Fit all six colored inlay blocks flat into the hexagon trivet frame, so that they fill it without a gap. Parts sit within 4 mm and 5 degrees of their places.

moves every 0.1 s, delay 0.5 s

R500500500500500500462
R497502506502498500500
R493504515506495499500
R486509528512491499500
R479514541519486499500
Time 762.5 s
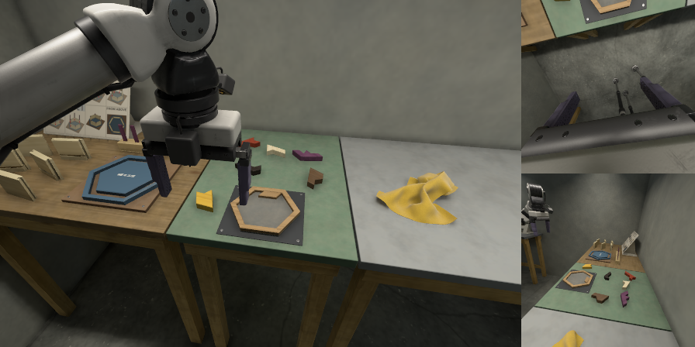C536 R479566322499600501599502486110e418544267

R475517549522483500500
R473517552523482501500
R473517550523483502500
R474516545521484503500
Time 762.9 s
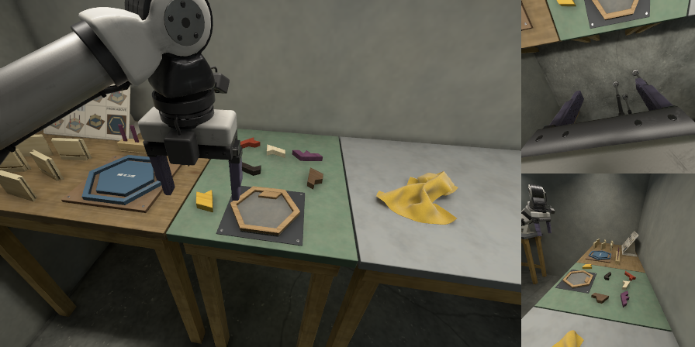C536 R477568328499600509600502494080e417546266

R481513533516488503500
R490509519509493502500
R496506507504497502500
R498502502
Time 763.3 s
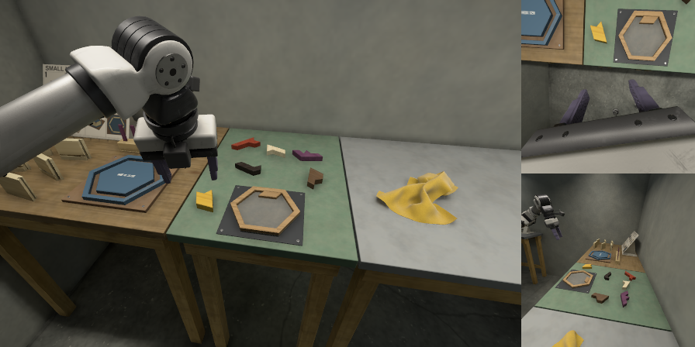C536 R466576349492592539598500519072e414551262

R499500500501500500500
hold
hold
R500504504
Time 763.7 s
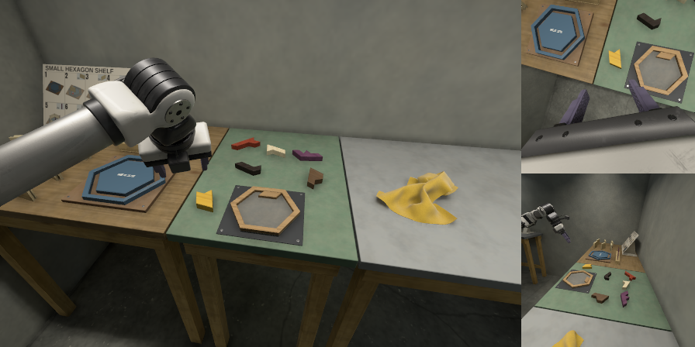C536 R461580358484585550595500530072e413552262

R500510510500501500500
R499521519501502500500e499513514
R498533528501504501500e498520519
R498542534501504501500
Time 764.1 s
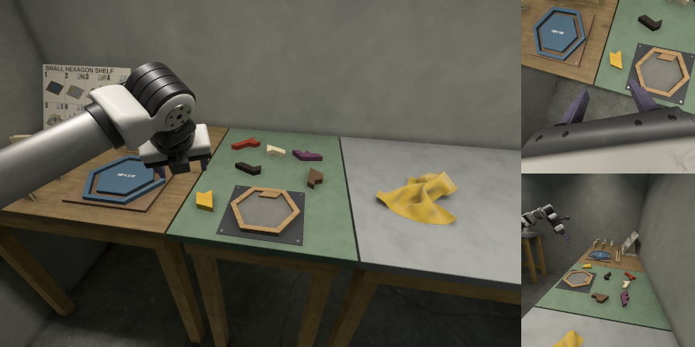C536 R460580358484584551595500530072e413553262

R498545537502504501500
R498546537503505500500
R498547537502505500500
R498547534502504501500
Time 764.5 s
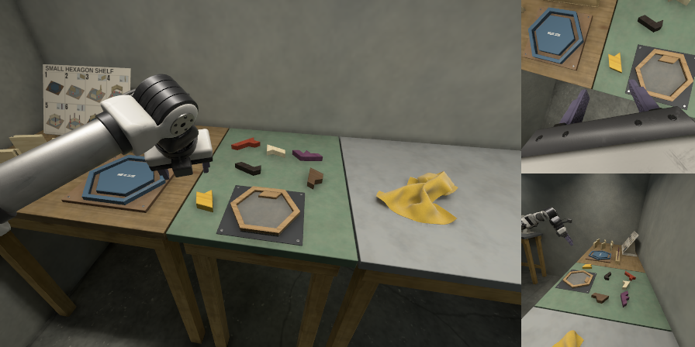C536 R460588366485584552596500528072e412558267

R499545530502504501500
R499536521
R499525512501501500500
R500513504
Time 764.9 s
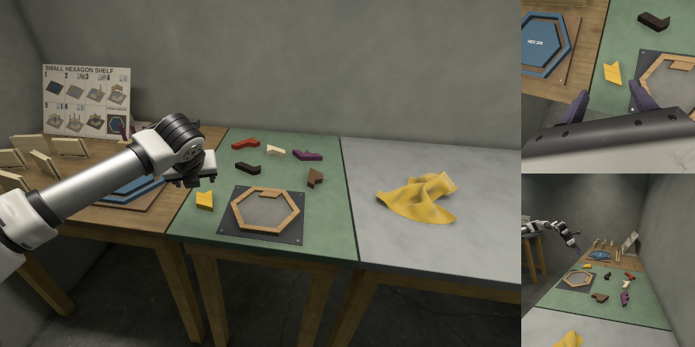C536 R459607381488583555598500521072e413568276

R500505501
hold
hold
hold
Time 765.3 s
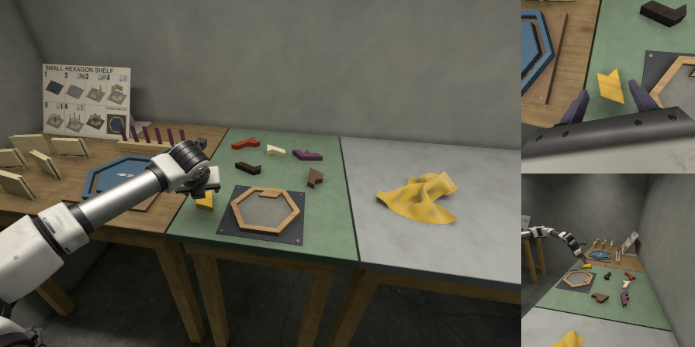C536 R459623391490582556598500518072e414577282

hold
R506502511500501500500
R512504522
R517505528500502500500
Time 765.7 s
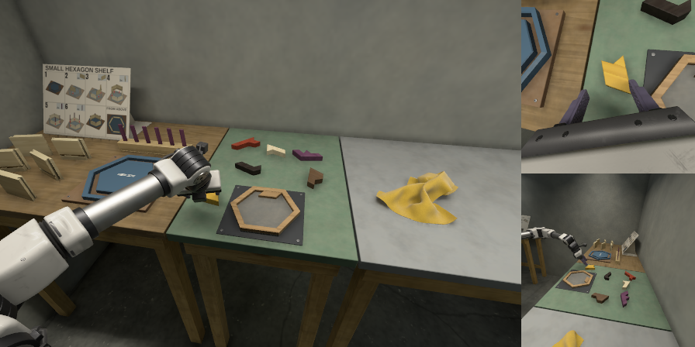C536 R459624391490582557598500518072e414577283

R515505526
R509506519
R503509511
R500512509
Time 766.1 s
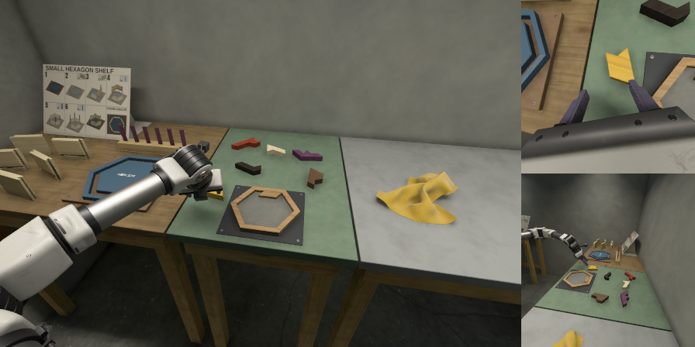C536 R461625395490582557599500517072e416578287

R498514509
R499510507
hold
hold
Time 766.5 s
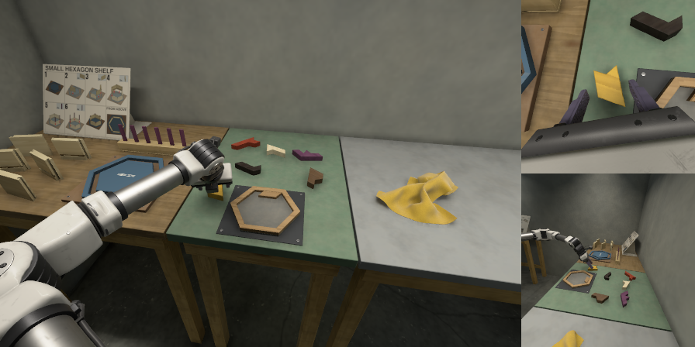C536 R465628404491582557599500515072e420580295

hold
R500500500500500500460
R500500500500500500460
R500500500500500500460
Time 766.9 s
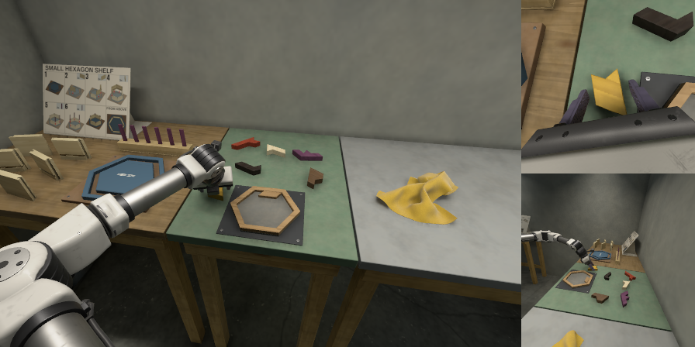C536 R465632406491582557599500516072e421582297

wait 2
R500500500500501500460
R500500500500501500460
R500500499500500500490
R500491500500500500490
